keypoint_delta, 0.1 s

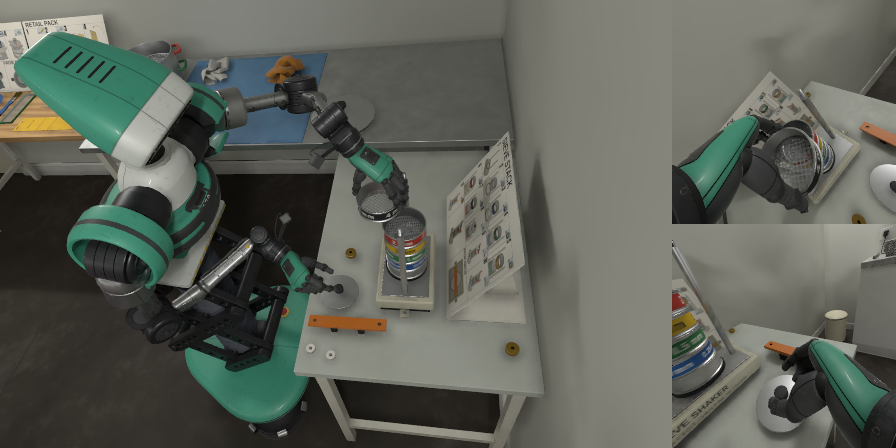R -180 1044 679, 77 63 4, 16 -13 -98, 29, tips 15 16 124, 15 77 126, 6 43 74, -10 40 66, -21 39 60. L -29 819 749, 0 100 -1, -88 1 48, 96, tips 15 13 122, 22 -108 123, 4 -105 125, -12 -101 122, -28 -101 104. Base. Camera 1113, -12 76 64, 99 16 0

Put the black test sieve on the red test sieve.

R500500500499501505501499496t501500500i500500500m500500501r500500501l500500500 L536509479503502483502500514t501473504i499518505m500507501r500503501l500500500 B500500500
